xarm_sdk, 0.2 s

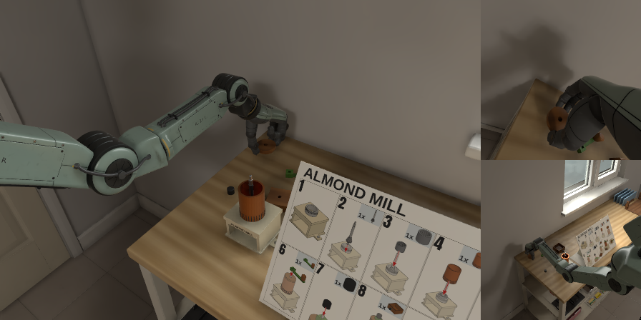R 843 -164 55, 1 0 -100, 94 -35 1, 50, tips 20 20 149, 30 89 150, 8 90 150, -13 49 70. Camera 24 -589 727, 66 42 -62, 49 -87 -6
arm.set_servo_cartesian([842.8, -164.1, 54.8, 179.5, 0.0, 69.5])
arm.set_gripper_position(371)
arm.move_thumb(19.8, 20.2, 148.7)
arm.move_index(30.5, 89.2, 150.0)
arm.move_middle(7.8, 90.0, 149.5)
arm.move_ring(-13.3, 49.4, 70.4)

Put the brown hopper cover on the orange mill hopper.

arm.set_servo_cartesian([817.9, -174.0, 74.7, 180.1, 0.1, 70.1])
arm.set_gripper_position(262)
arm.move_thumb(20.5, 33.8, 146.8)
arm.move_index(29.6, 81.9, 149.0)
arm.move_middle(7.8, 82.5, 147.8)
arm.move_ring(-13.2, 49.6, 68.9)
